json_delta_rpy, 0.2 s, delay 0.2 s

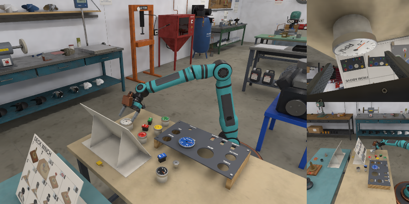R 653 -514 926, 77 4 -64, -5 100 0, 109. Base. Camera 1383 393 1603, -67 -60 -44, -66 75 -1

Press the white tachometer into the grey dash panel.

{"arm": {"position": {"x": -1.1, "y": 1.0, "z": -9.2}}}
